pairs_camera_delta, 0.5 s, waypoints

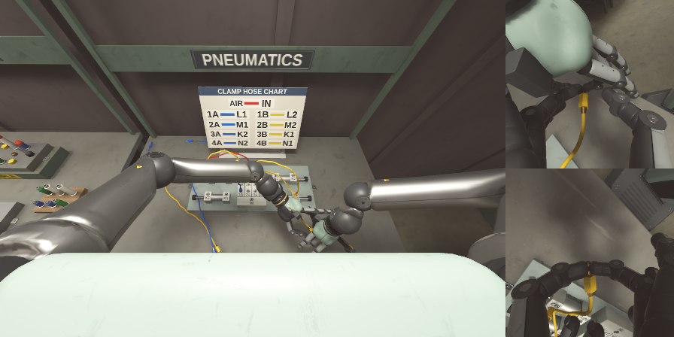R 254 265 666, -1 53 85, -71 59 -38, 0, tips 0 -10 130, 23 78 145, 0 7 131, -23 79 144. L 208 227 628, 68 72 12, -73 68 1, 29, tips 0 24 145, 23 -101 131, 0 -22 147, -23 -38 147. Base. Head 0 57. Camera 817, 0 -54 -84

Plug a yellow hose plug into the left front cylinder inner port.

R: position x=+1 y=+0 z=+0 thumb thumb_x=+0 thumb_y=+10 thumb_z=-7 index index_x=+0 index_y=+1 index_z=+0 middle middle_x=+0 middle_y=-15 middle_z=-10 ring ring_x=+0 ring_y=+0 ring_z=+0 | L: position x=+23 y=+11 z=+44 rotation rx=-14.9 ry=-6.3 rz=+0.6 grip=+1 thumb thumb_x=+0 thumb_y=+1 thumb_z=+0 index index_x=+0 index_y=-2 index_z=-1 middle middle_x=+0 middle_y=-1 middle_z=+0 ring ring_x=+0 ring_y=+0 ring_z=+0 | base forward=+0 left=+0 turn_left=+0.0
